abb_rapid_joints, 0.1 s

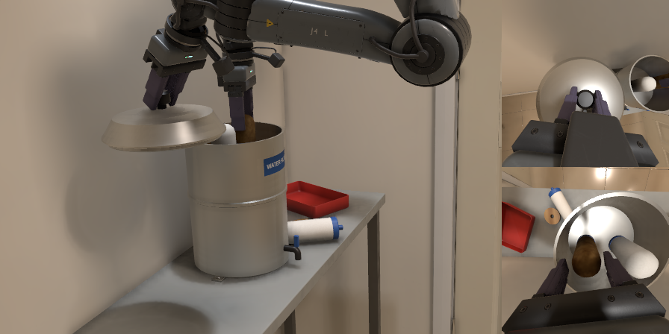R joints 70 30 -106 86 -62 -15 132, 452 -173 1004, 0 0 -100, -21 98 0, 66. L joints -17 -9 -2 124 -10 -75 -11, 439 158 1117, 54 -18 -82, -31 -95 0, 31. Torso joints 695. Base. Camera -231 1176 1323, 43 -86 -27, -90 -43 -6
T_ROB_R: MoveAbsJ [70.0,30.1,-106.4,85.5,-62.2,-15.0,132.1], vmax, fine, tool0;
T_ROB_R: g_MoveTo 66.0;
T_ROB_L: MoveAbsJ [-16.6,-9.0,-2.1,124.1,-9.9,-74.6,-10.7], vmax, fine, tool0;
T_ROB_L: g_MoveTo 31.0;
Set_torso [695.4];
Set_base [0.0,0.0,0.0];

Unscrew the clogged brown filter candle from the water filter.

T_ROB_R: MoveAbsJ [68.6,28.7,-108.4,82.4,-58.9,-14.9,130.5], vmax, fine, tool0;
T_ROB_L: MoveAbsJ [-16.6,-9.1,-2.2,124.1,-9.9,-74.5,-10.7], vmax, fine, tool0;
T_ROB_L: g_MoveTo 0.2;
Set_base [-0.2,0.2,0.0];
